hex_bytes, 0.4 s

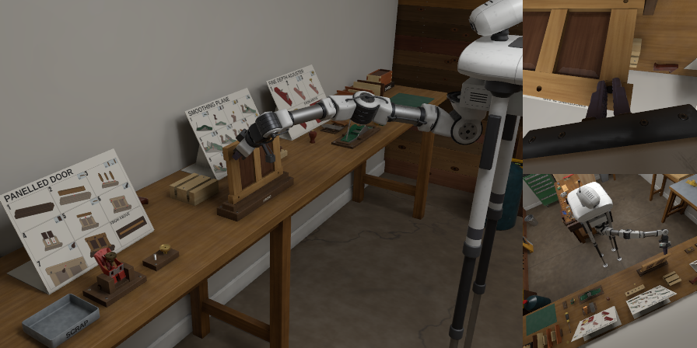R -83 708 1762, -45 67 58, -52 33 -79, 10. Base. Camera 931, 0 41 91, 100 0 0

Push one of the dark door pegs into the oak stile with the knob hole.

7FC7F58077F97F280DB48800800800
